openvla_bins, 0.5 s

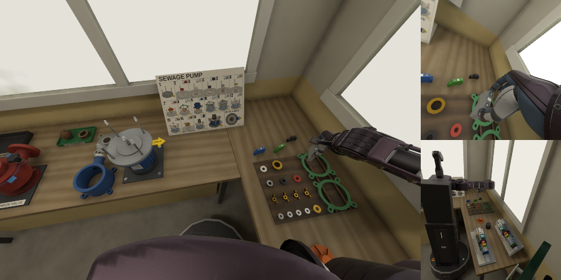R 385 33 548, 1 56 83, 46 -74 49, 24, tips 13 13 104, 13 60 105, 6 38 52, -9 35 47, -19 36 43. Base. Camera 666, 0 -56 -83

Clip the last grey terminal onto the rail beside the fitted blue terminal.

128 129 127 128 128 128 27 129 128 128 128 128 128 128 128 128 128 128 128 128 128 128 41 133 70
